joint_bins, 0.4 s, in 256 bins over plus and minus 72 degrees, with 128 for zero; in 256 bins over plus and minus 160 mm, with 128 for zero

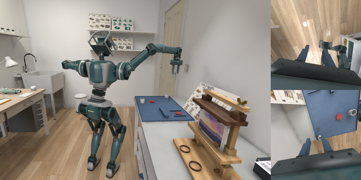R joints -10 136 -30 59 -30 87 114, 320 -661 326, 0 1 -100, -41 91 1, 36. L joints 103 82 -94 128 98 -96 46, 329 333 166, -1 0 -100, 0 -100 0, 46. Torso joints 352. Base. Camera -1091 -738 514, 91 32 -28, 34 -94 3

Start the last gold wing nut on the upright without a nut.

117 126 126 148 132 99 159 84 128 128 128 128 128 128 128 106 128 128 128 128
